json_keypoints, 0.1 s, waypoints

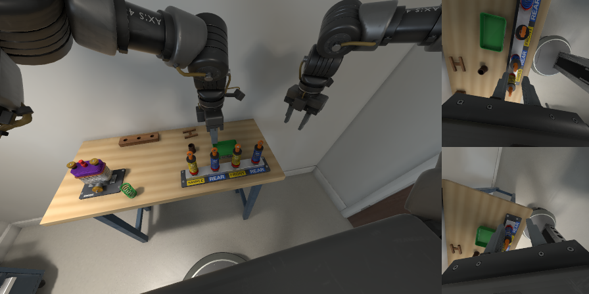R 489 -381 222, 0 0 -100, -86 -50 0, 45. L 490 -81 222, 0 -1 -100, -100 6 0, 29. Base. Camera 127 -19 584, 64 -15 -75, -23 -97 0
{"right": {"points": [489.1, -381.0, 342.4, 517.1, -364.7, 222.4, 461.2, -397.4, 222.4]}, "left": {"points": [489.8, -80.6, 341.9, 466.0, -79.8, 221.8, 514.6, -82.9, 222.0]}, "base": [0.0, 0.0, 0.000]}

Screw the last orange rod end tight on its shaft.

{"done": true}
